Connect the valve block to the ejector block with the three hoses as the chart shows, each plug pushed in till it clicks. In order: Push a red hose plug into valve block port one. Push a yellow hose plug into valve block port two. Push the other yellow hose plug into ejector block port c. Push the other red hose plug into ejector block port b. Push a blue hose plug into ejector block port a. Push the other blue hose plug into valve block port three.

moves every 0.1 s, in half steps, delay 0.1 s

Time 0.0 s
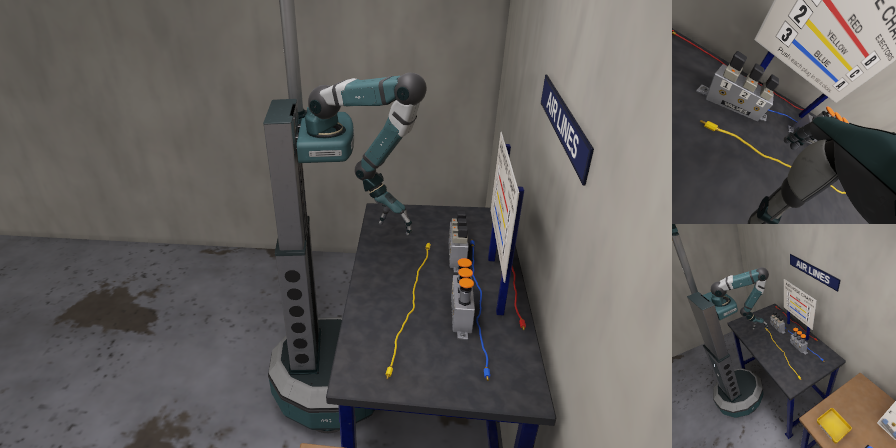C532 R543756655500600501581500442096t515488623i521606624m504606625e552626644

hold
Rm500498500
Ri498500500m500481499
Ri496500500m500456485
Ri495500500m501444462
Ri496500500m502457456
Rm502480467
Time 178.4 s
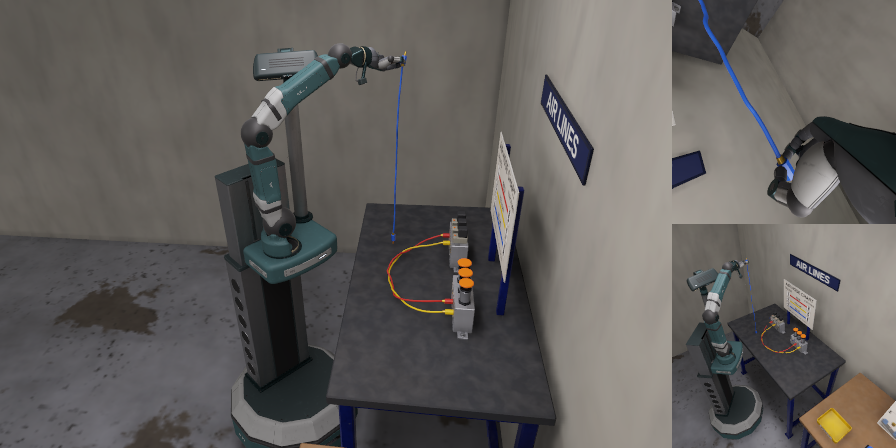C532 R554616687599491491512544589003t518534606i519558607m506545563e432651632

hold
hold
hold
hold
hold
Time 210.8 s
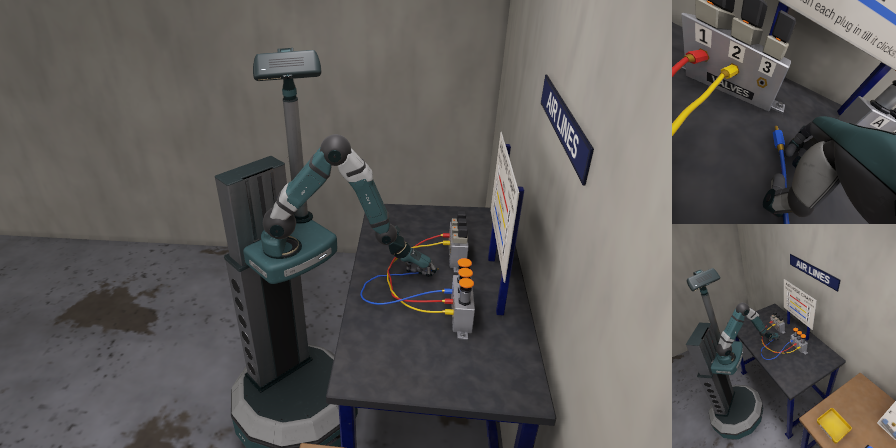C532 R565797635510597524592500461018t517524606i517570607m506544574e493668633

R500482500
R497464500501504499500
R493448501506508497500
R487432502513514493500
R483424503518522490500
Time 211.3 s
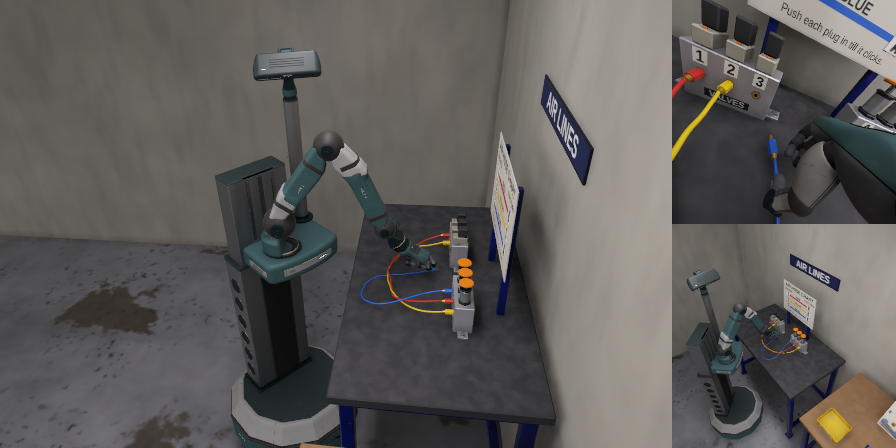C532 R564788635512596526591500458018t517524606i517570607m506544574e487664633

R479422504521526487500
R477428506523524489500
R482448504517518491500
R489466503511512494500
R496484501506506497500
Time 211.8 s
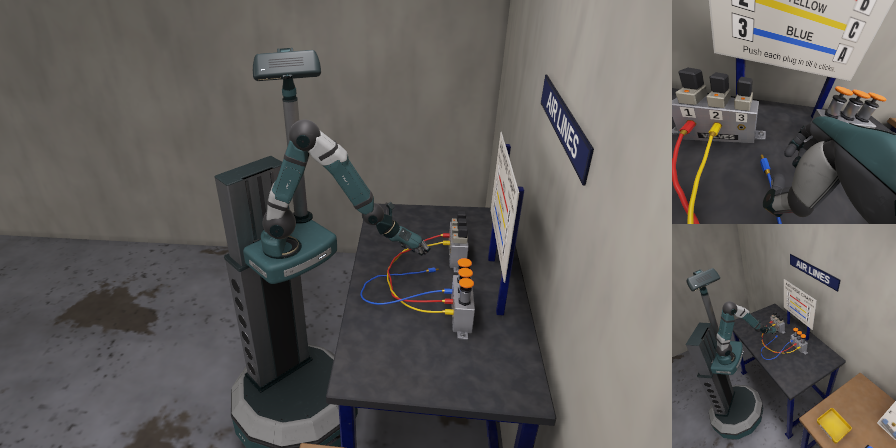C532 R560771636528588538581500441018t517524606i517570607m506544574e469655635

hold
hold
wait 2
B499500498
B497500490
R500500500 B493500479
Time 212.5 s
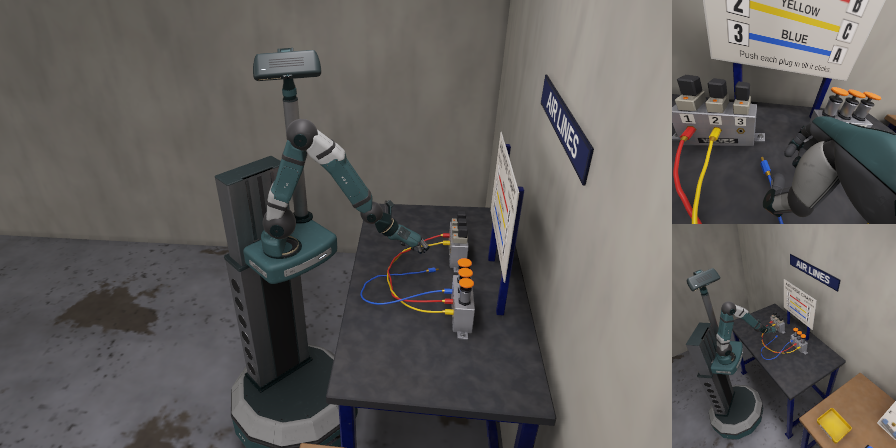C532 R560770636529587539580501440018t517524606i517570607m506544574e467655635

B490500468
R499500499 B486501458
B483501448
B480501440
R500498500 B478501433
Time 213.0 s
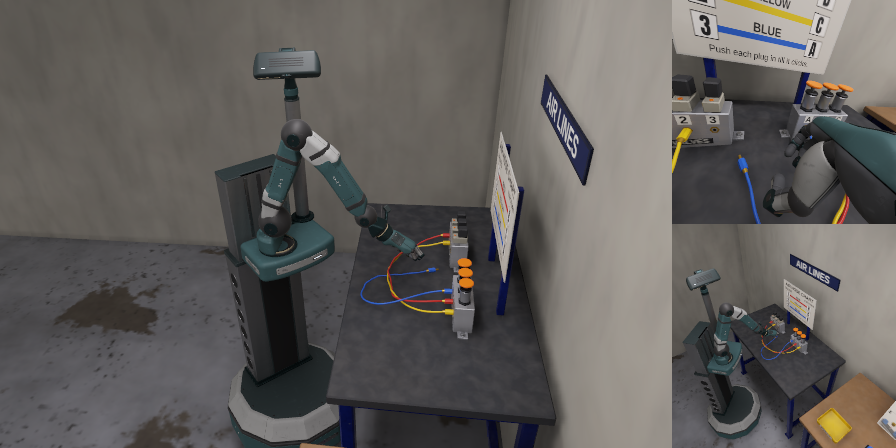C532 R554770625533588535571501430018t517524606i517570607m506544574e462655635

R500500497500502500500 B476502426
B474502421
B473502420
R499498501500500500500 B473502419
B474502418
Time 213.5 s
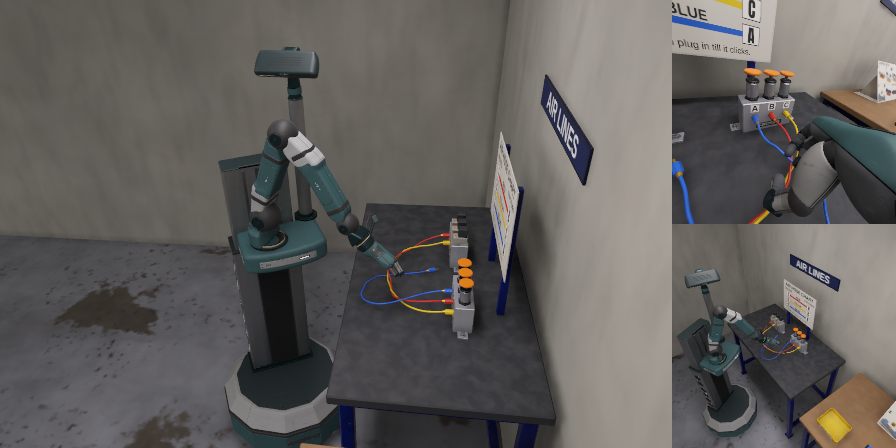C532 R536770604542587525550501413018t517524606i517570607m506544574e450655638

B474502419
B475502424
B476502429
B479502435
B481501442
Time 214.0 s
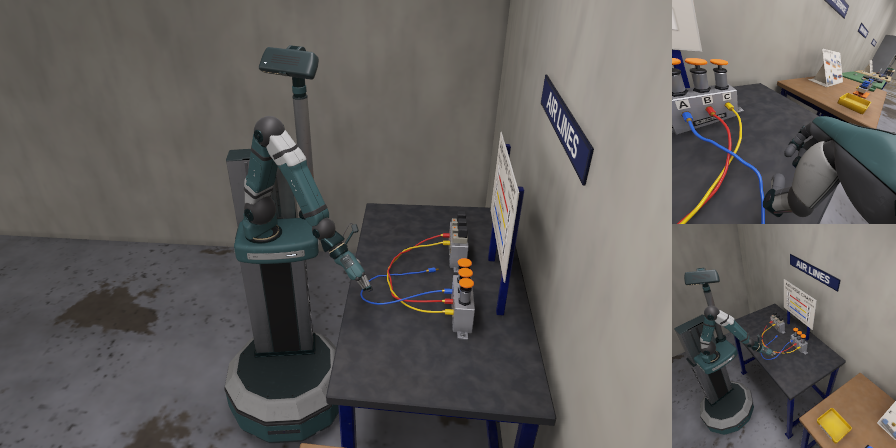C532 R513770587547587512523501403018t517524606i517570607m506544574e440655645

R501500499 B484501452
B487501461
B491501471
R500502500 B494501481
B497501493
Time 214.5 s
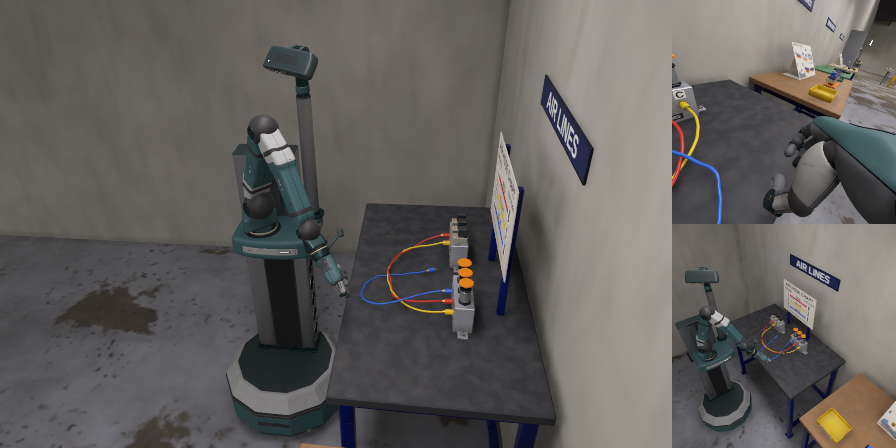C532 R497769581548587504507501400018t517524606i517570607m506544574e435655650

R501500501 B493501502
B482500510
B469500517
B458500524
R500498503 B448499529
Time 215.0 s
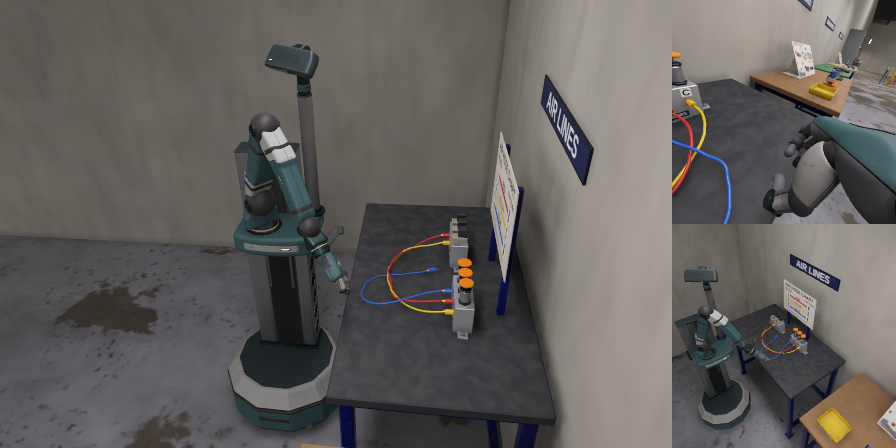C532 R499770589549587505507501400018t517524606i517570607m506544574e436655657

B441498535
B435498537
R500500503 B433498536
R500500500500500500500 B433498536
R500500500 B435497536
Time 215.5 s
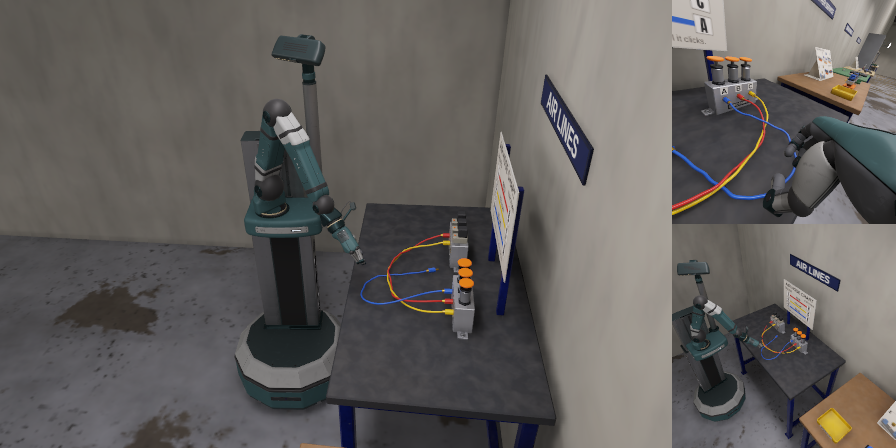C532 R512770624548587509517501401018t517524606i517570607m506544574e443655690

B440498533
B448498527
B458498522
B468499517
R499500499 B480499508
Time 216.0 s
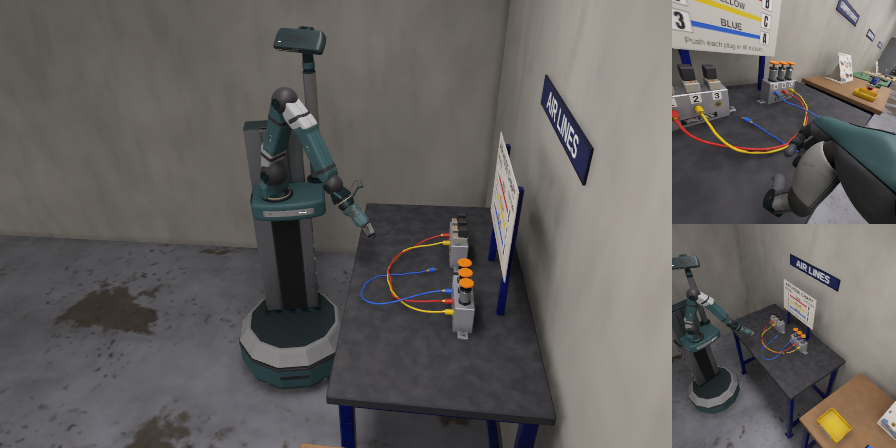C532 R523770668546587515529501404018t517524606i517570607m506544574e447655721

hold
hold
hold
R501500501
hold
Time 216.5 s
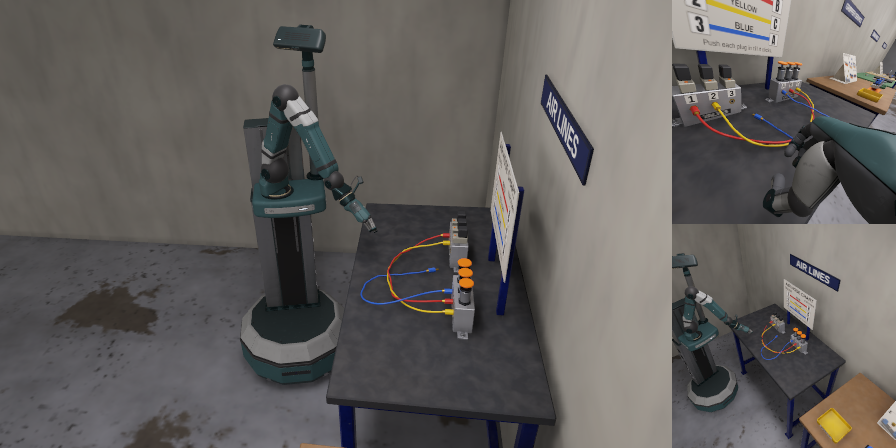C532 R524770674546587516531501405018t517524606i517570607m506544574e447655726

hold
R508502491 B500500500
R520504483501502499500
R536506466500504497500
R552508450500504497500
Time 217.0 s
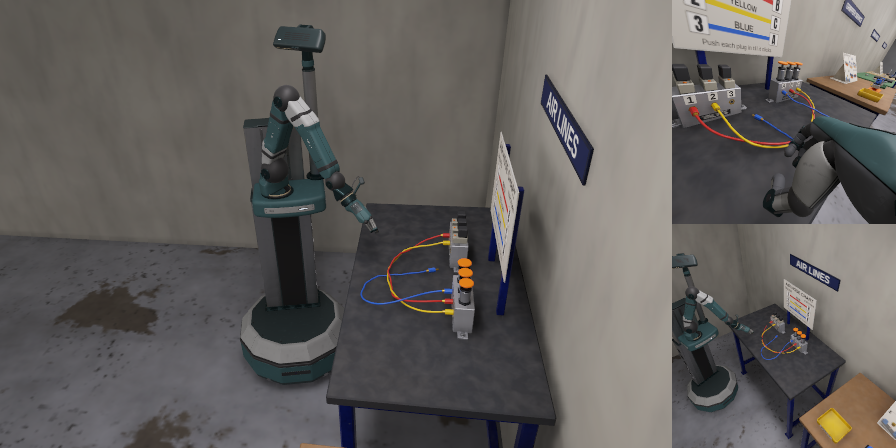C532 R526770673546587516530501405018t517524606i517570607m506544574e449655725

R567512434500504494500
R577516424500506494500
R583520419501506493500
R583522419500506492500
R580532422500506492500
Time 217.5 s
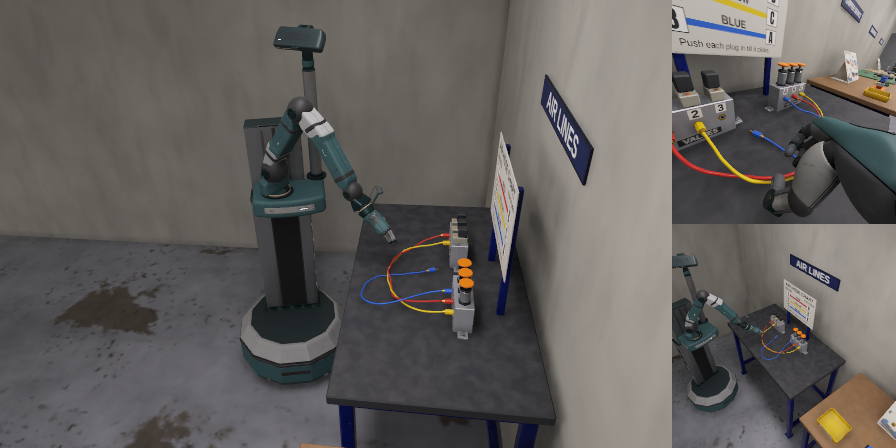C532 R544774657550585515526501403018t517524606i517570607m506544574e462664713

R574540424500506494500
R563544433500506494500
R550542446500504494500
R534530463
R520520474499502496500
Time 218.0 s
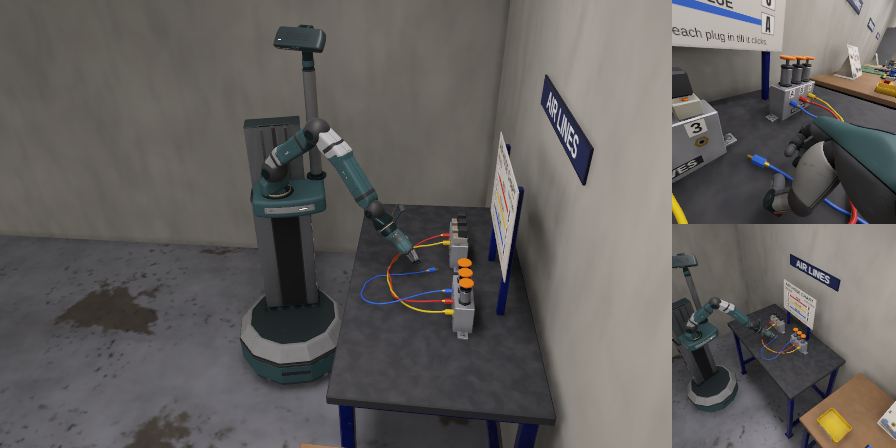C532 R563784639555583513522501402018t517524606i517570607m506544574e476681701

R508508486
hold
hold
R497500500
hold
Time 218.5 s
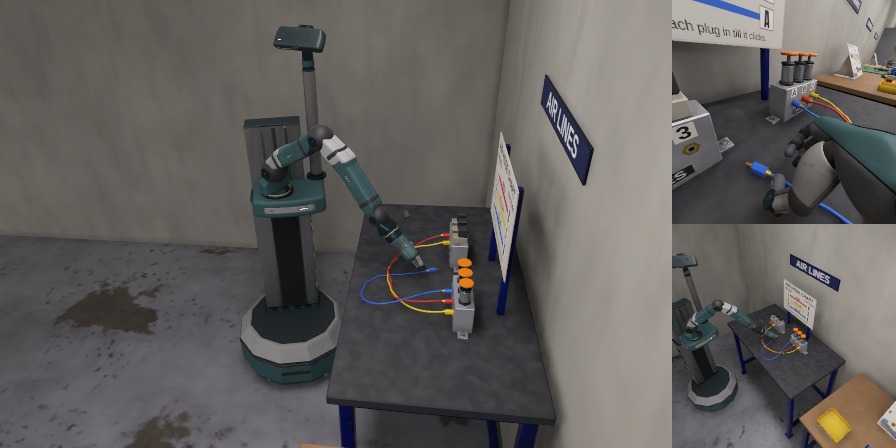C532 R566786636556582512521500402018t517524606i517570607m506544574e479685699

hold
hold
R508504500
R518512501500498500500
R533524501501498499500
R538532501500498497500
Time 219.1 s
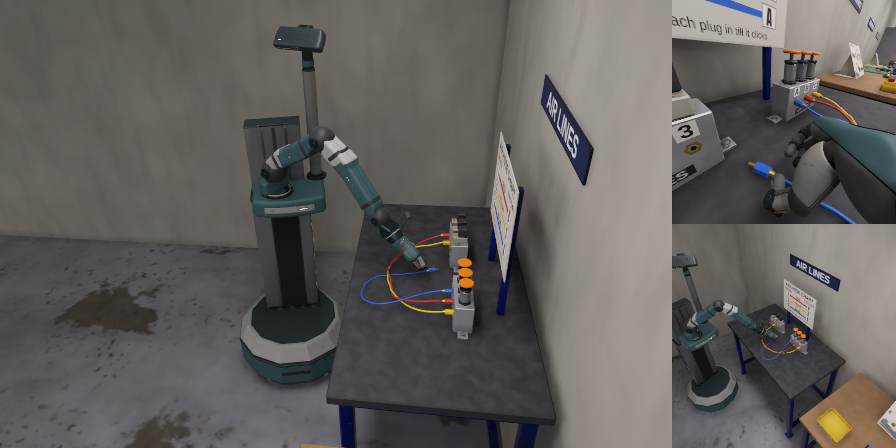C532 R569788636556582513522500402018t517524606i517570607m506544574e480686698

R533538501500498497500
R521538501
R510528501
R503518500
hold
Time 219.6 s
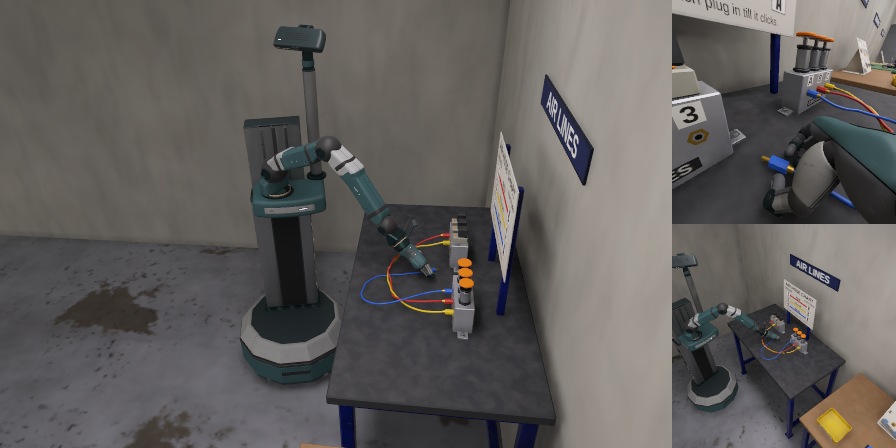C532 R575796637557581514523500403018t517524606i517570607m506544574e485695697

hold
hold
hold
Rm500500501
Rt500504500i500495500
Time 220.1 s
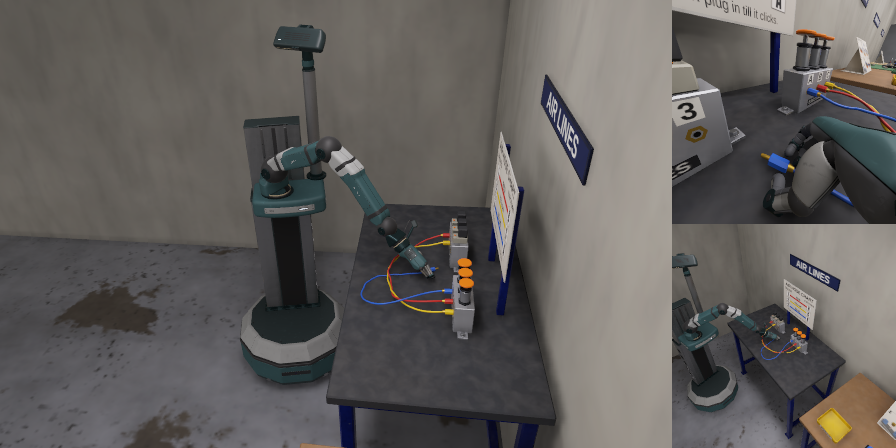C532 R575797636557581514523500403018t517524606i517570607m506544574e485696696

hold
Rt500504500
Rt500503500i500495500
hold
Rt500497500i501495500
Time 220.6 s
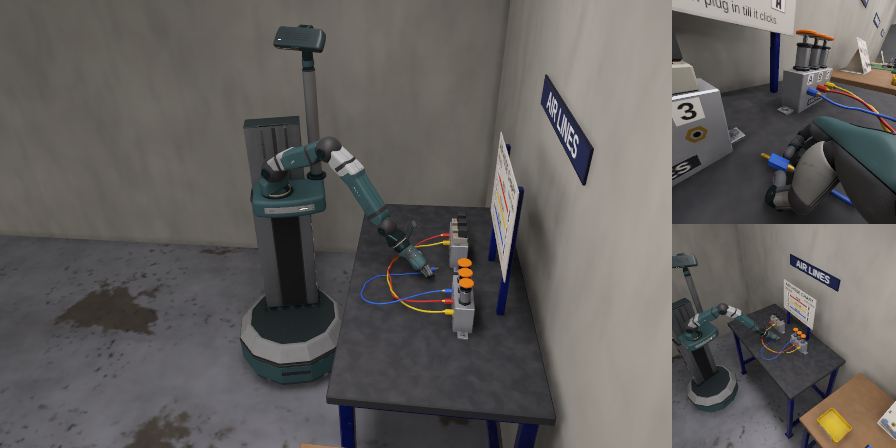C532 R575797636557581514523500403010t517529606i518564608m506543574e485696696

Ri501495500
Ri501495500
Ri500495500
Ri500495500
Ri500495500
